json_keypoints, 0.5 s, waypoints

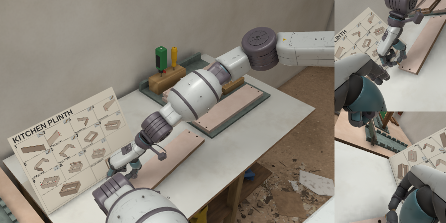R 774 250 51, 7 3 -100, 71 70 7, 0, tips 24 46 133, 27 70 136, 8 55 80. L 641 422 167, 0 0 -100, -75 66 0, 119, tips 22 14 152, 30 -130 154, 6 -130 154. Base. Camera 190 902 1078, 40 -66 -63, -85 -52 0
{"right": {"points": [765.2, 246.9, 171.1, 766.6, 242.9, 50.8, 780.7, 257.0, 52.1], "thumb": [24.3, 46.1, 133.2], "index": [27.2, 69.6, 135.6], "middle": [8.5, 55.4, 80.3]}, "left": {"points": [641.0, 421.4, 287.4, 588.5, 467.5, 167.7, 693.2, 376.1, 167.2], "thumb": [21.5, 13.7, 151.9], "index": [29.9, -129.7, 153.6], "middle": [5.8, -130.2, 154.5]}, "base": [0.0, 0.0, 0.000]}

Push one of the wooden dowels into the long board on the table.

{"right": {"points": [756.2, 244.6, 156.7, 757.6, 240.8, 36.4, 771.7, 254.9, 37.8], "thumb": [25.0, 49.8, 131.3], "index": [27.5, 66.4, 134.4], "middle": [8.5, 55.5, 80.6]}, "left": {"points": [641.0, 420.9, 287.7, 588.5, 467.1, 167.9, 693.2, 375.7, 167.4]}, "base": [0.0, -0.2, 0.000]}
